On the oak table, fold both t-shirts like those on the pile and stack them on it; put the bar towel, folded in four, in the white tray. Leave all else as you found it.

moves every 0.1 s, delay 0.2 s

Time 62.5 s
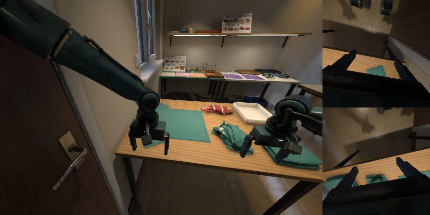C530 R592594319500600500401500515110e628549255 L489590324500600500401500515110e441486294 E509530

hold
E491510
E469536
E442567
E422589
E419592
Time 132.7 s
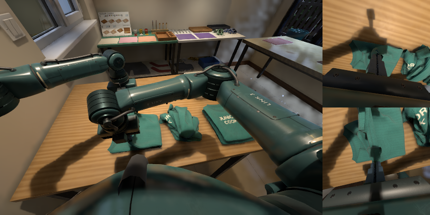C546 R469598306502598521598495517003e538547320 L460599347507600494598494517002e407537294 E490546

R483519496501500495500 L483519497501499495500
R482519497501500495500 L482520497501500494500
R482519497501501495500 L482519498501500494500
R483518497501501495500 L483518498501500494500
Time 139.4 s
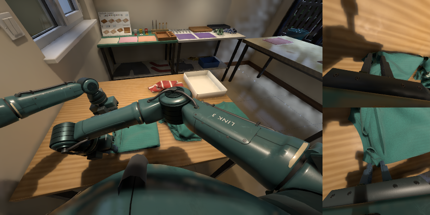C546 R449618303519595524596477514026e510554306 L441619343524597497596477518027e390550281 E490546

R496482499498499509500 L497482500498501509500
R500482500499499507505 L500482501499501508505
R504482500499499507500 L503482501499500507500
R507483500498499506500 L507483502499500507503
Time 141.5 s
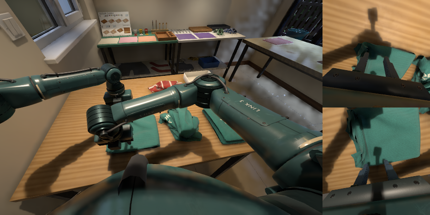C546 R463610306496598521599500517043e534552318 L454610344501600493598500517043e404541292 E490546

R509516502 L509516501
R507518501 L507518501
R506520501 L506520501
R504518501 L504517501
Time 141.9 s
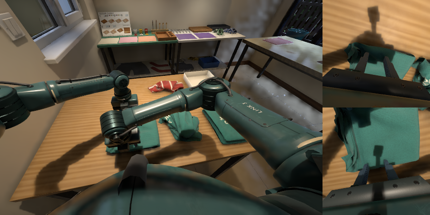C546 R467616307496598520599500517043e539555319 L459618344501600493598500517043e408545294 E490546

R502513501 L501513500
R501507500 L501507500
hold
hold
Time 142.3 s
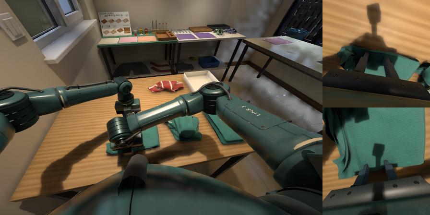C546 R469623307496598520599500517043e541559318 L460624344501600493598500517043e411549295 E490546

hold
R500501500
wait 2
R497501500 L497502499
R493501499 L493502499
R489501498 L489502498
R486501497 L485502497e490496496
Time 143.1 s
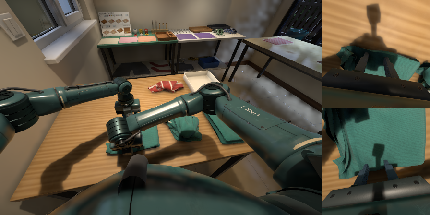C546 R468623307497598521599500517043e540559318 L460624344501600494599500517043e410549295 E490546

R484501497 L483502497
R484501497 L483502497
R485501497 L483502497
R485501496 L484502497
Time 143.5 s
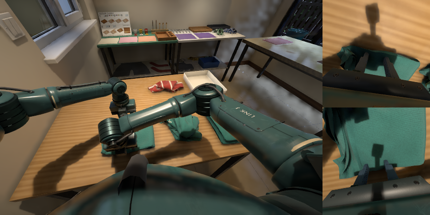C546 R462623307497598521599500517043e535559317 L454624343501600494598500517043e406548293 E490546

R487501497 L487502498
R491501498 L490502498
R495501499 L494502499
hold
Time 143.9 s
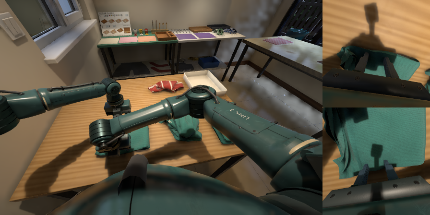C546 R457623305497598521599500517043e530559315 L449624342502600494598500517043e402548291 E490546

R499501499
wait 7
R500493500 L499494500
R502485500 L501485500
R508481502500500501500 L507482501499500501500
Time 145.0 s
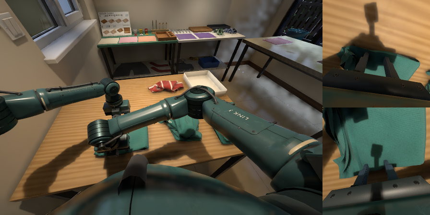C546 R456623305497598521599500517043e529559315 L448624342502600494598500517043e401548290 E490546

R514482503500500502500 L514483502499500502500
R524486504499500503500 L524486504500500503500
R531491505499499504500 L531489505500500504500e527491515
R534495507499499504500 L535494506499500504500
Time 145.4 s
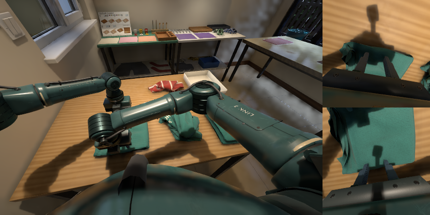C546 R460616306495598521599501517043e533556317 L451617343500600493598501517043e403545292 E490546

R534497507499500504500 L535497506499500504500
R533500506499500504500 L533501505499501505500
R531503506499499504500 L531502505499501505500
R525504505499499503500 L525504504499500504500
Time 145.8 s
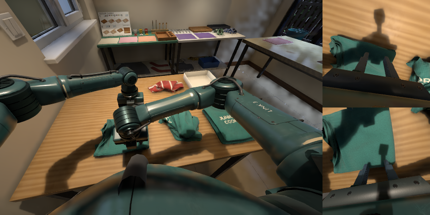C546 R474613308489597519598508518043e551555320 L466614345494599492598507517043e417543298 E490546

R517504503499500503500 L517504503500500503500
R509503501 L508502501
R503501500500500500500 L502501500
hold
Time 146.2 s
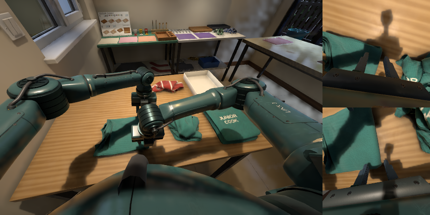C546 R485614310483597518597514519043e566556320 L477615347487599490598514516043e431544302 E490546

hold
R498502501 L499502500
R495505501500500500496 L498505501500500500496
R493508501 L496508501
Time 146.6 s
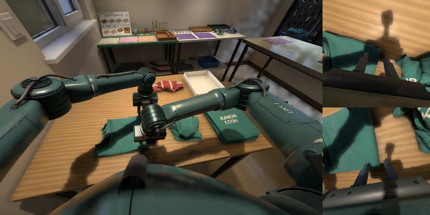C546 R486614310483597518597514519043e567556319 L477615347487599491598514516043e431545302 E490546

R493510501500500500493 L496510500
R496511500 L497510500
R498511500 L498511500
R499512500 L500512500
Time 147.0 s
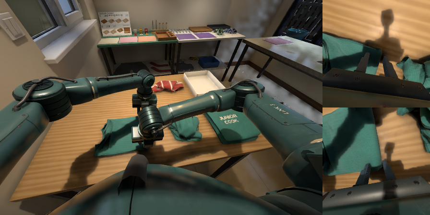C546 R483617311483597518597514519036e564558319 L476618347487599491598514516039e431546301 E490546

R499512500 L500512500500500500497
R500510500 L500510501
R500507500 L500507500e502501500
L500504500e501499500
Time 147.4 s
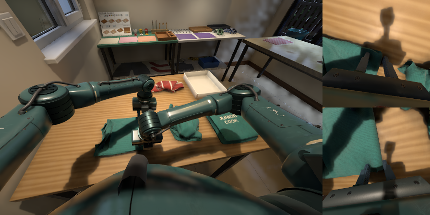C546 R482622311483597518597514518037e564561319 L475623347487599491598514516037e431549301 E490546

R501503500 L500503500
hold
hold
hold
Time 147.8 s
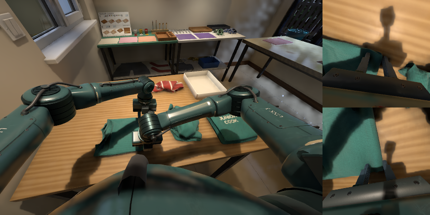C546 R482624311482597518597515519037e564562318 L475625347487599491598515516036e432550301 E490546

hold
hold
hold
R500503500500500499495 L500502500500500499495
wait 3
R502503500500500499494 L501503500500500500494
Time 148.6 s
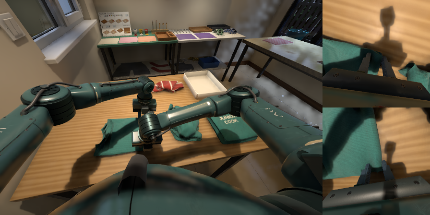C546 R482624311482597518597515519032e564562319 L475625347487599491598514516032e432549301 E490546

hold
R502503501 L501503500500500499500
hold
R502503501500500499494 L501503500500500499494
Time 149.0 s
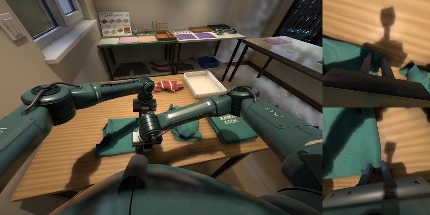C546 R482624311482597518597515519027e564562319 L475625347486599491597515516026e432549301 E490546

hold
hold
hold
R502503500499500499493 L501503500500500499493
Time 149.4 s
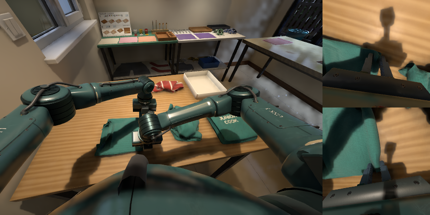C546 R482624311482597518597515519022e564562319 L475625347487599491598515517022e432549301 E490546

hold
hold
hold
R501504501500500499492 L501504500499500500492
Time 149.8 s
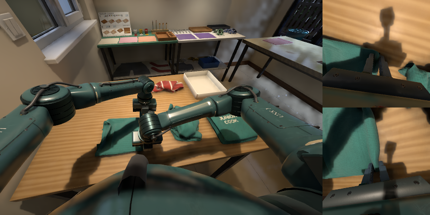C546 R482624311482597518597515519017e564562319 L475625348487599491598514517017e432549301 E490546

R501504501500500499492 L501504500499500500492
R502504500500500499494 L501504500500500499495
R502504500500501499494 L500505500500500499495
R501504501500501499495
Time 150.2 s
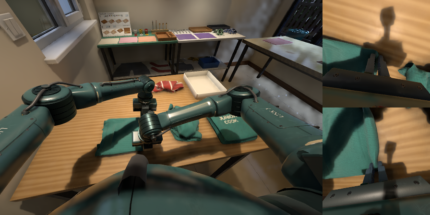C546 R482624311482597518597515519012e564562319 L475625348487599491597515517011e433549302 E490546

R501504501499500499495
R501504500499500499495
hold
hold
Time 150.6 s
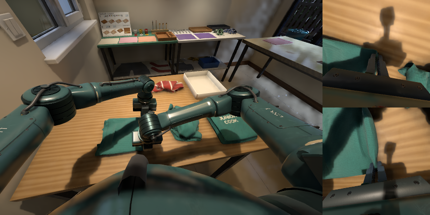C546 R482624311482597518597515519009e564562319 L475624348487599491598515517008e432549302 E490546

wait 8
R500497500500500499500 L499498499500500499500
R499489500500500498500e494490504 L498490499500500498500
R496478500500500498500 L496479500501500498500
R494470499500500497500 L494470500501500497500
